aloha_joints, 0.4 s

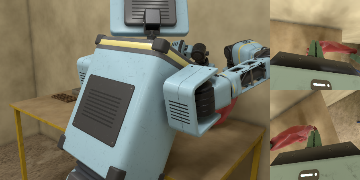R joints 133 20 -100 76 92 -83 -117, 629 -112 1034, 26 -3 -97, -13 -99 0, 1. L joints 125 18 -89 85 67 -81 -112, 646 57 1050, 56 -1 -83, 0 -100 1, 2. Torso joints 409. Base. Camera -606 -666 1366, 67 70 -26, 73 -69 1
[2.190, 0.322, -1.552, 1.489, 1.164, -1.414, -1.948, 0.02, 2.318, 0.351, -1.741, 1.326, 1.614, -1.446, -2.044, 0.01, 0.409, 0.000, 0.000, 0.000]

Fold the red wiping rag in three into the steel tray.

[2.298, 0.343, -1.522, 1.479, 1.258, -1.473, -1.992, 0.00, 2.394, 0.327, -1.678, 1.294, 1.650, -1.519, -2.132, 0.00, 0.408, 0.000, 0.000, 0.000]
